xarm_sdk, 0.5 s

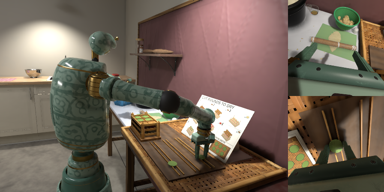R 566 -367 59, -1 0 -100, -100 0 1, 42. L 461 402 203, 77 4 -64, 5 -100 -1, 110. Base. Camera -45 -1102 563, 35 91 -21, 93 -35 3
right.set_servo_cartesian([566.0, -366.8, 59.1, 179.2, -0.2, -90.0])
right.set_gripper_position(323)
left.set_servo_cartesian([460.8, 402.5, 203.3, -179.3, -50.1, 2.1])
left.set_gripper_position(850)
base.move(0.0, 0.0, 0.0)

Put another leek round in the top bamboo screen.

right.set_servo_cartesian([565.8, -366.9, 83.7, 179.4, -0.2, -90.0])
right.set_gripper_position(320)
left.set_servo_cartesian([460.7, 402.7, 203.3, -179.3, -50.1, 2.1])
base.move(0.1, -0.2, 0.0)
